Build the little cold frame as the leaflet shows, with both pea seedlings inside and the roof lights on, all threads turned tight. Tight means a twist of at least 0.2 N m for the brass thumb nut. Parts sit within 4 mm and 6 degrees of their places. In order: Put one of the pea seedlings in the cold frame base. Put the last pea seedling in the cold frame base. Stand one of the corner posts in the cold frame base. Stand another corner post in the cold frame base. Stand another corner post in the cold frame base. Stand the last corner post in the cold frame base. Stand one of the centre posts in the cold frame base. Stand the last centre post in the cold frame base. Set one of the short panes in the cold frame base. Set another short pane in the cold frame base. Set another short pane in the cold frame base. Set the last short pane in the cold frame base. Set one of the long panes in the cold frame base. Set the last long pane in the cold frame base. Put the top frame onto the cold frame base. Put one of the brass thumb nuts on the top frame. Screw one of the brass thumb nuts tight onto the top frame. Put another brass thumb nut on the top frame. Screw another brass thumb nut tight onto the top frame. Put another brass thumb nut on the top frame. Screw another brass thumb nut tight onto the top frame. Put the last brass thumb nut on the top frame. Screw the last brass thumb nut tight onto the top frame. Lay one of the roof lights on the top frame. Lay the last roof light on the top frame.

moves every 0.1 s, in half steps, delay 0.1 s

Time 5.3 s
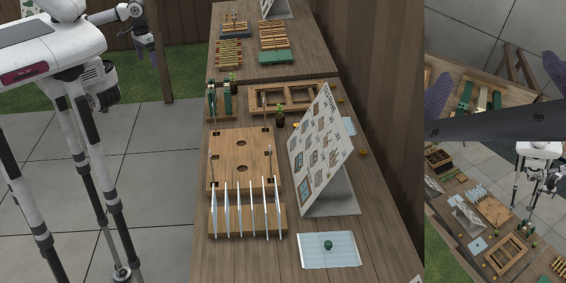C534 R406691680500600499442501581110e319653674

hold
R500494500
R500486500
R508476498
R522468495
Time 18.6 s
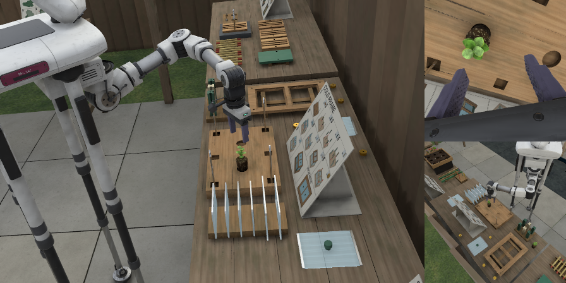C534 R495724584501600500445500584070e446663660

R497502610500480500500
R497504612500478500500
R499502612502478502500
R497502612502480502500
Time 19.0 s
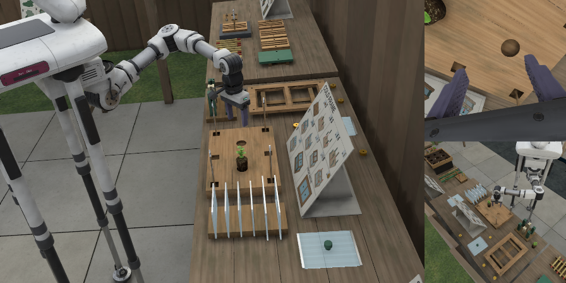C534 R494724611500600500432500573070e433663674

R497502610500480500500
R497502612500480500500
R499502612500480500500
R499502612500478500500
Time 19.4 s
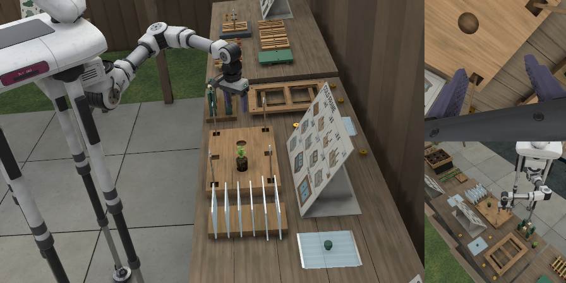C534 R494725632500600500423501563070e420664685

R499502612502478500500
R497502612502480500500
R497502612500480500500
R497502612500480500500
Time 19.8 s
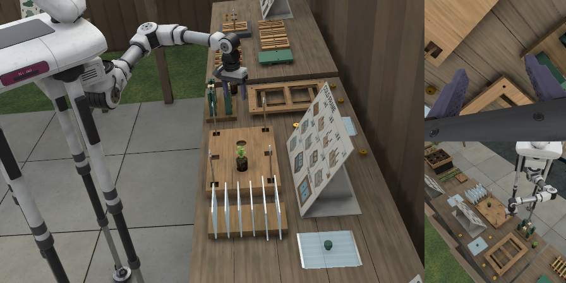C534 R493725656500600500414501551070e410666691

R499502612502480500500
R499502612502478500500
R499502612500478500500
R497502612500480500500
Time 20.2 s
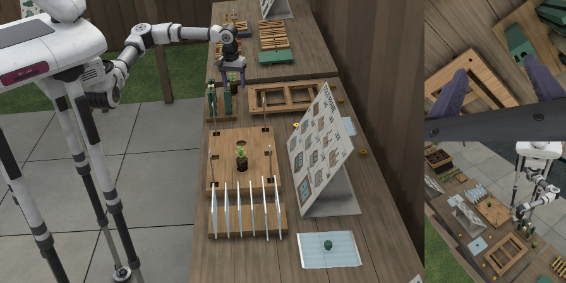C534 R493726680500600500407500536070e404667694

R497500610500480500500
R497500612502480500500
R499502612502480500500
R499502612502480500500
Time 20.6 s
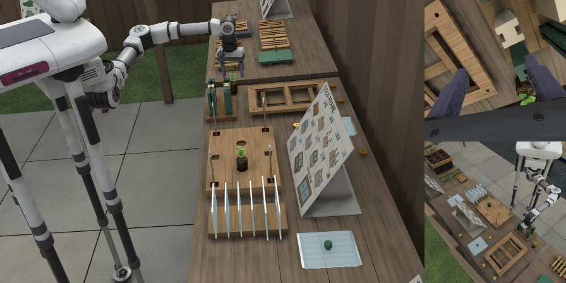C534 R492726704500600500402500522070e403669694

R499502612500478500500
R499504608500480500500
R499516596502482500500
R500530580502486500500
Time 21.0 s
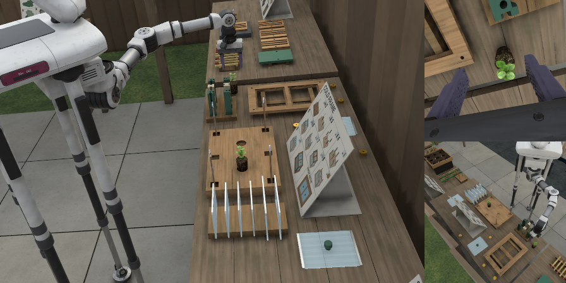C534 R492728727500600499400500508070e409672693

R501542550502490498500
R503544524
R502532508
R502516502
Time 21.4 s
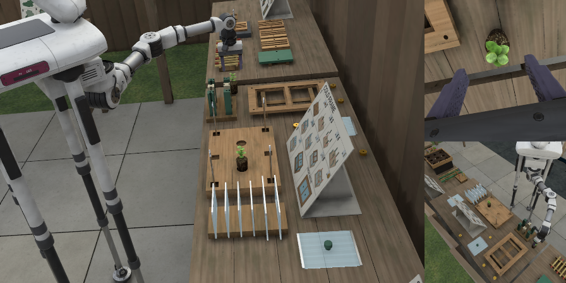C534 R492736734500600500400500503070e412677692

R502506500
hold
hold
hold
R498506498500500502500
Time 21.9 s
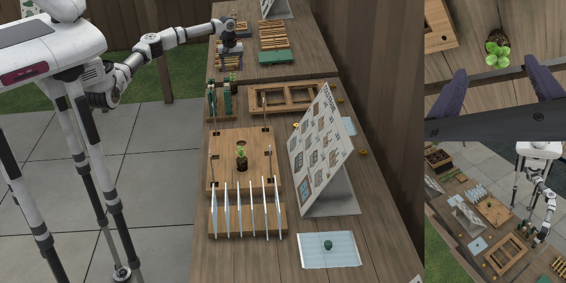C534 R492737734500600500400500503070e412677692

R496514496
R496530494
R496542496
R498552498
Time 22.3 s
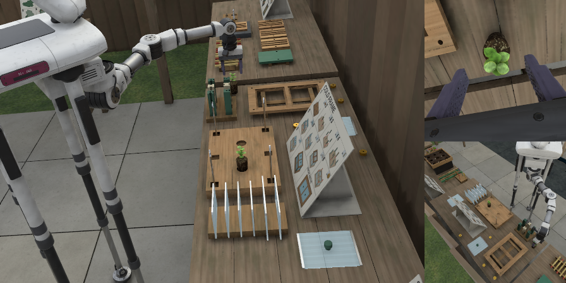C534 R491743733499600500400499503070e411680693

R500556500
R500554500
R500548500
R498536500
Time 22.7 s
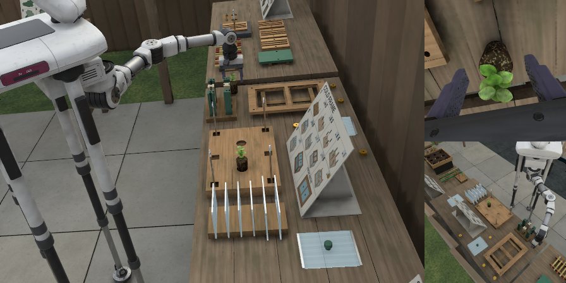C534 R491754733499600500400499503070e411686693

R500526500
R500516500
R500508500
hold
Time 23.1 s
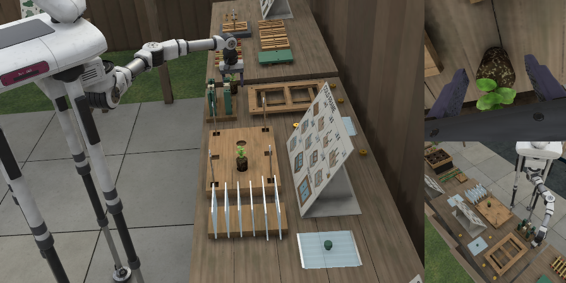C534 R491758733499600500400499503070e411688693

R500500500
hold
hold
R500500500498500500496
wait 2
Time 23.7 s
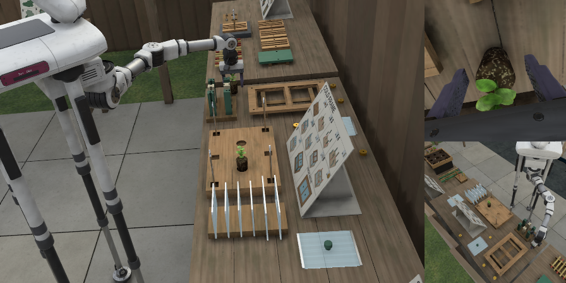C534 R491758733499600499400499503069e411688693

R500500500500500500496
hold
R500500500502500500496
hold
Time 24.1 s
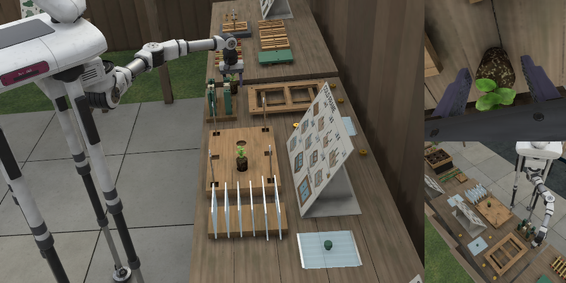C534 R491758733499600499400499503057e411688693

R500500500500500500496
hold
R500500500500500500496
hold
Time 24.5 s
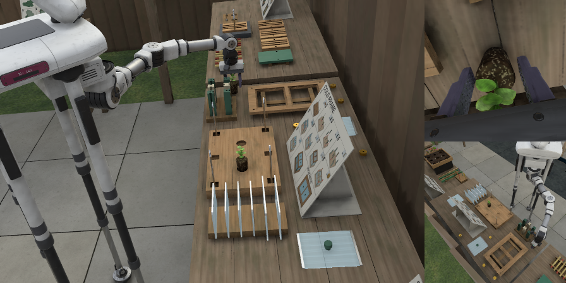C534 R491758733499600500400499503049e411688693

R500500500500500500496
hold
R500500500500500500496
hold
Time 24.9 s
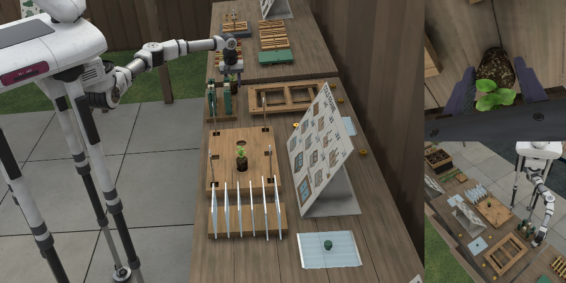C534 R491758733499600500400499503042e411688693

R500500500500500500496
hold
R500500500500500500496
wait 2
R500492500
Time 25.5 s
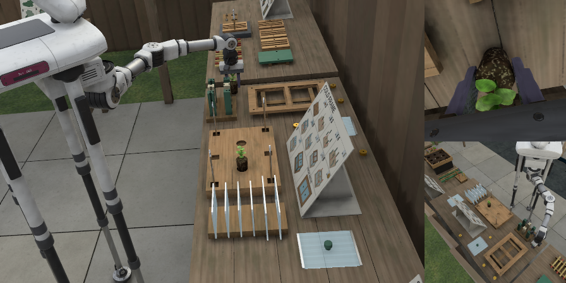C534 R491758733499600500400499503040e411688693

R500478500
R500456498
R500434496
R500414488
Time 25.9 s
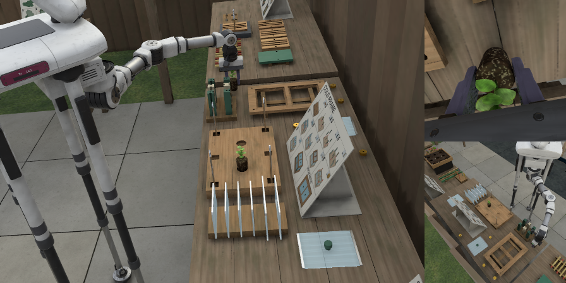C534 R491749732500600500400500503040e410683693

R499404476
R501402460
R503408446
R502420428
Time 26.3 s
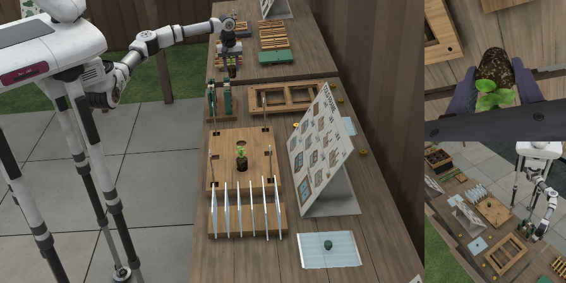C534 R491729725500600500400500503040e407672693

R502436414
R503456402
R505472394
R505486390e494476496
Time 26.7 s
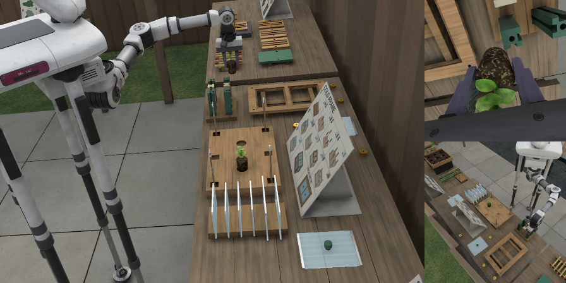C534 R492718704500600501400500503040e403665693

R505496390e502478494
R503504390
R505506390
R505506390
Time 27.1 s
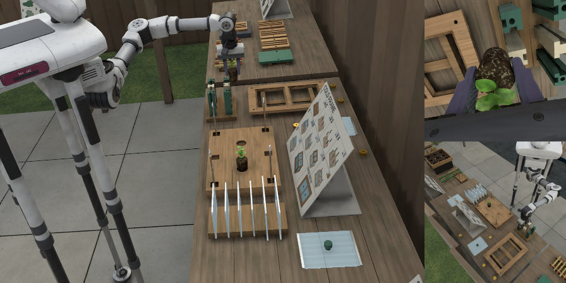C534 R493718681500600501400500503040e404661692

R505506390
R505506390
R505506390
R503506390
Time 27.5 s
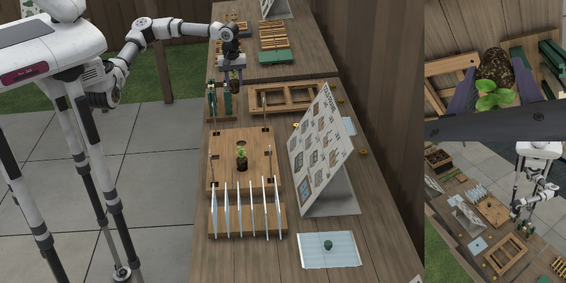C534 R494719658500600501400500503040e410659689

R503506390
R505506390
R505506390
R505506392
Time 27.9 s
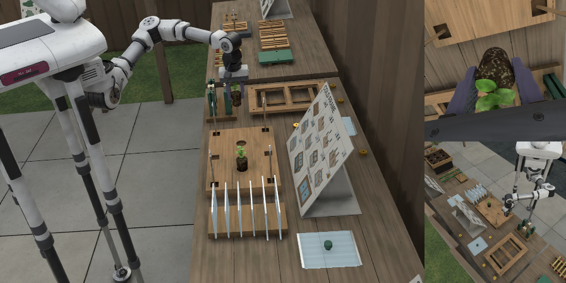C534 R495721634500600501400500503040e420658683

R503508396
R504520406
R504534422
R503544452
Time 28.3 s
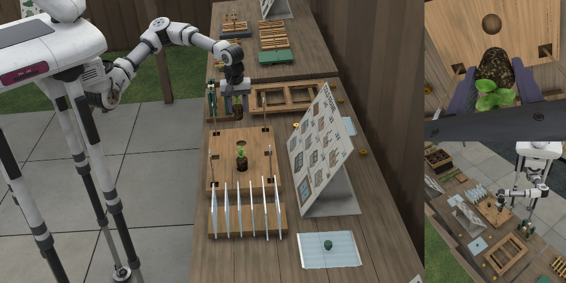C534 R496725614500600501400500503040e431658675

R501544478498500498500
R500530492
R500514498
R500506500
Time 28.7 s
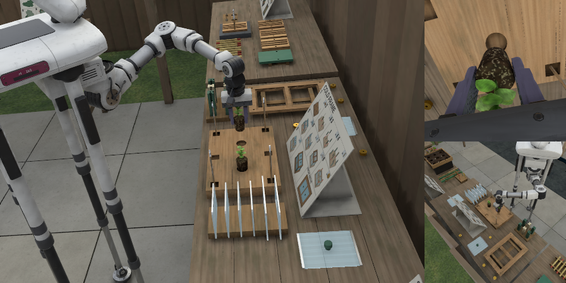C534 R496732611501600500400500503040e433661674

hold
hold
hold
R498506502
R498516502
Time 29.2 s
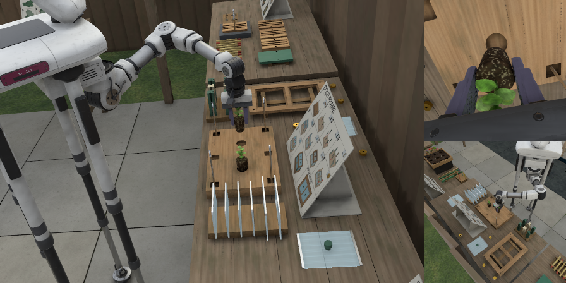C534 R496732611500600500400500503040e433662674

R498534502
R500546500
R502550500
R500550500
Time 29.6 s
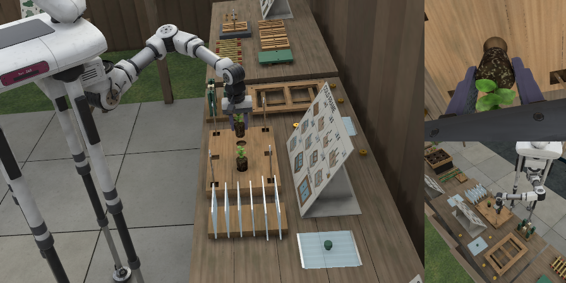C534 R496741611500600500400500503040e434666675

R500542500
R500532500
R500524500
R500520500
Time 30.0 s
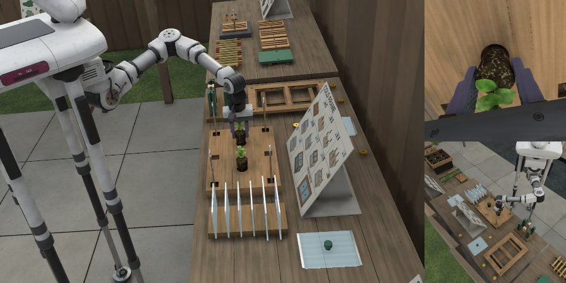C534 R495749611500600501400500503040e435670675

R502514500
R500508500
R500506500
hold
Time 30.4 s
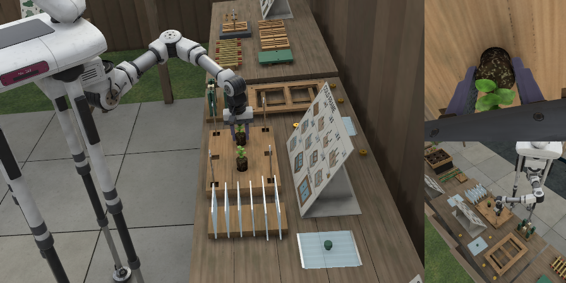C534 R496751611501600501400501503041e435671675

hold
R500506500500500500517
hold
hold
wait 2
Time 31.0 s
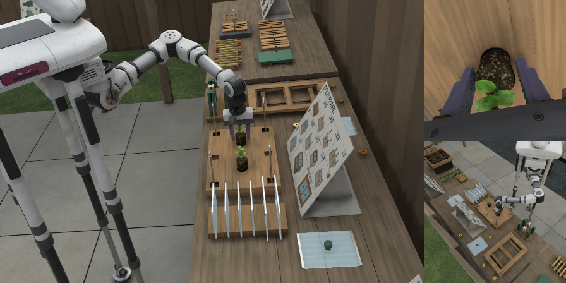C534 R496751611501600501400501503058e435671675

hold
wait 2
R500490500
R498478500
R498456500
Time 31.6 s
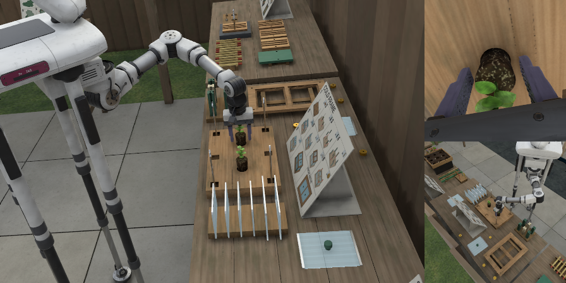C534 R496750611501600501400501503058e435670675

R500436502
R498416508
R494406516
R489408536
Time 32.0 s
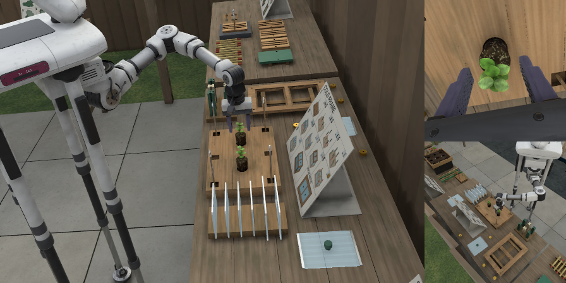C534 R495735612501600500400501503058e431661676

R482418559
R476442581
R472464595
R469482603
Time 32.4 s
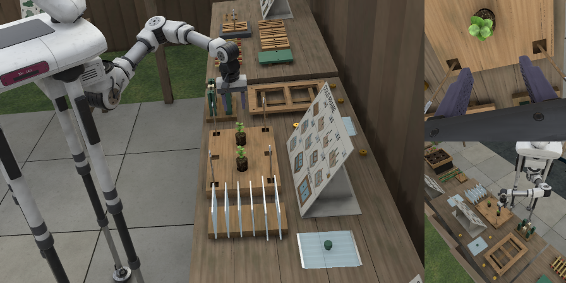C534 R491720626501600500400501503058e418656683

R467492603
R469498603502498502500
R469500605
R469498607
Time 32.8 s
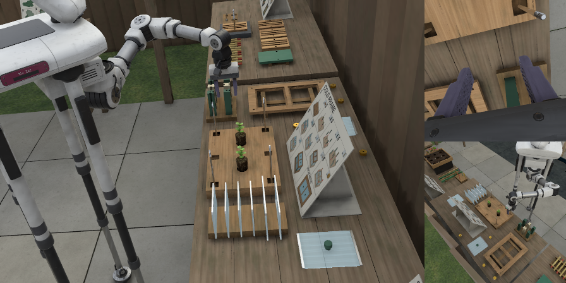C534 R484718648500600500400500502058e403657691

R469498605
R469498603
R469498605
R469496605
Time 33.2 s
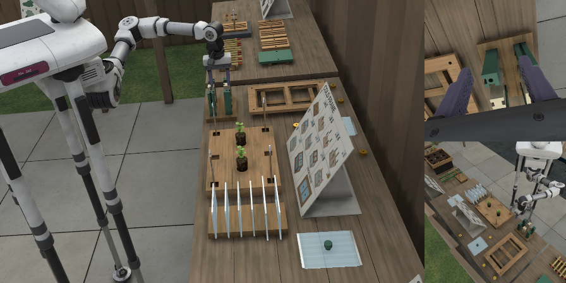C534 R477717671500600500400500502058e389660695

R469496605
R469498603
R469502601
R472514589
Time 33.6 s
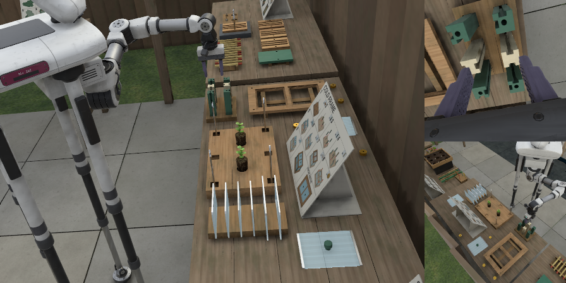C534 R471717693500600500400500502058e380662697

R478528573
R487540546
R495542522
R498530508
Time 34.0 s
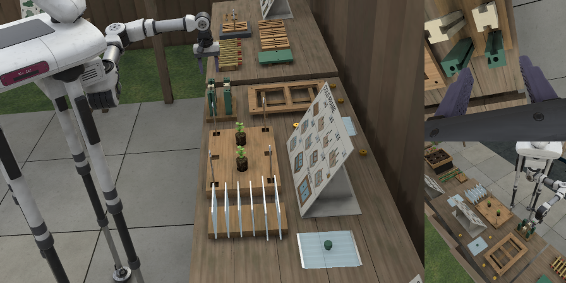C534 R467724707500600500400500502058e377667699

R500516502
hold
hold
hold
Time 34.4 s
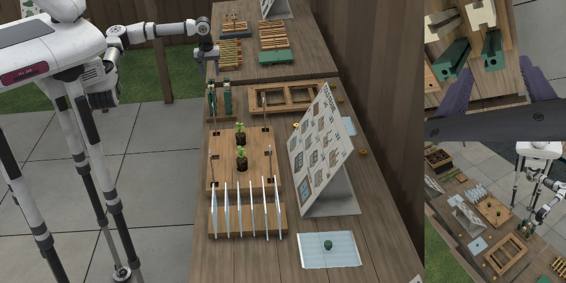C534 R467726707500600500400500502058e377668699

R500506500500500500486
R502514500
R504526500498500502500
R504536500
R502544500
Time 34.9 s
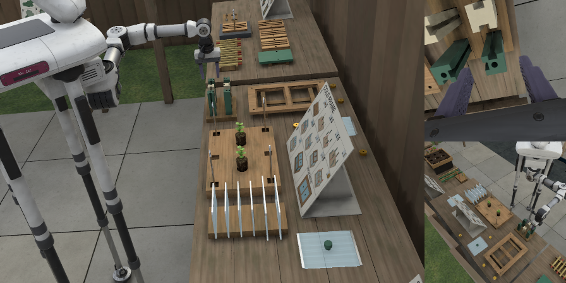C534 R467730707499600499400499502049e378670699

R500542500
R500534500
R500524500
R500514500
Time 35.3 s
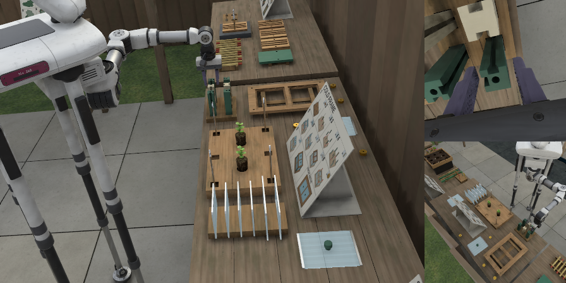C534 R467739707499600499400499502044e378674700

R500508500
hold
hold
hold
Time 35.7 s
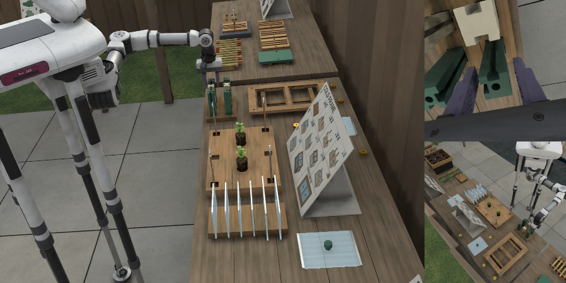C534 R467740707499600499400499502044e378674700

R500500500500500500460
R500500500500500500460
R500500502500500500460
R500500502500500500460
R500500500500500500472
hold
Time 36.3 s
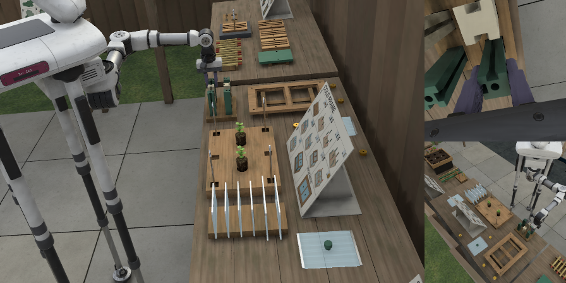C534 R467740707499600499400499502028e378674700

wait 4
R500490500
R500478500
R500456500
R498434498
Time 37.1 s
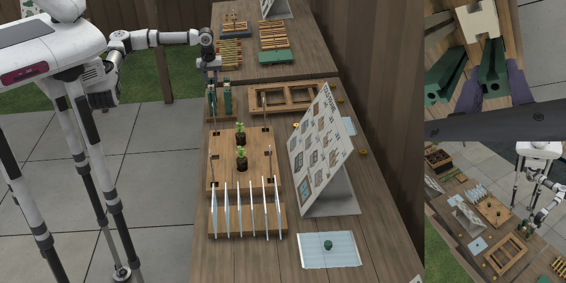C534 R467737707499600499400499502028e378672700

R498412498
R500400494
R501396480
R503398464
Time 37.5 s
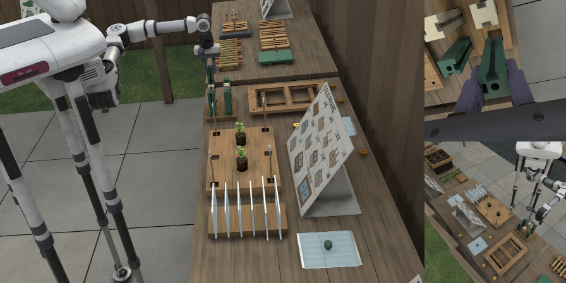C534 R467718706499600499400499502028e378662697

R503408444
R504422426
R504438412
R505450404
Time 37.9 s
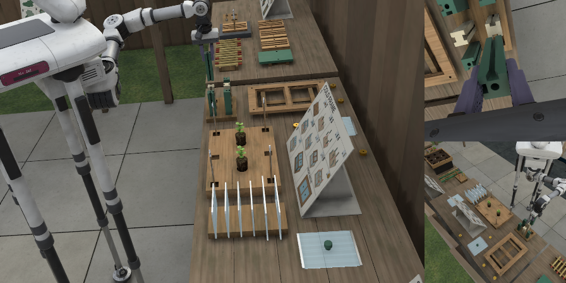C534 R468699693499600500400499502028e379652694

R505460398
R505464396500500500500e526488493
R505464396e532492493
R507464396
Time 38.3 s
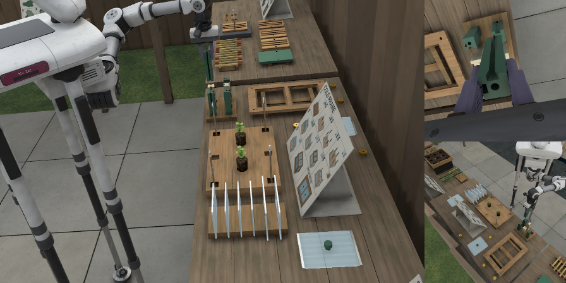C534 R469690671500600500400500502028e384648692

R505464396
R505464396e550494489
R505468398e554498489
R505480404
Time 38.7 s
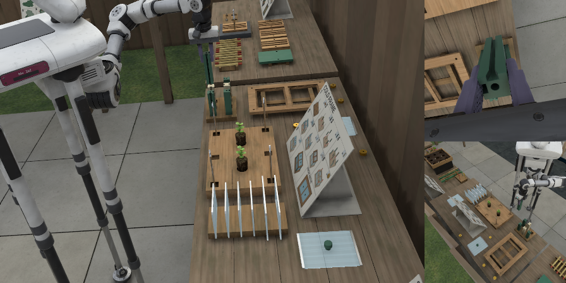C534 R470682649500600500400500502028e394644688

R504506418e542496485
R502532436e544528501
R503546464e532538509
R502546484e514528510
